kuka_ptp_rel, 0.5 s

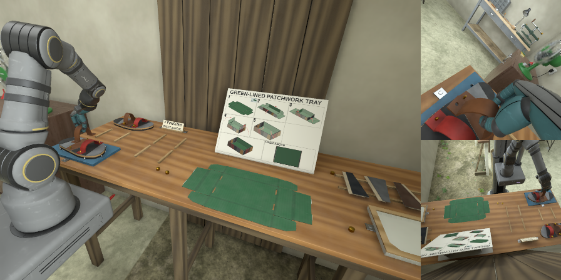R joints 2 17 27 110 37 45 -91, 393 250 110, -1 -1 -100, 1 100 -1, 0, tips 13 31 103, 14 48 104, 6 38 52. Torso joints 509. Base. Camera -168 -533 486, 84 31 -45, 36 -93 3

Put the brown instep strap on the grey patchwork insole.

PTP_REL {A1 -3.32, A2 4.32, A3 0.19, A4 -1.73, A5 -1.61, A6 -4.71, A7 2.61}
SET_thumb({thumb_x 1.4, thumb_y -0.2, thumb_z -0.5})
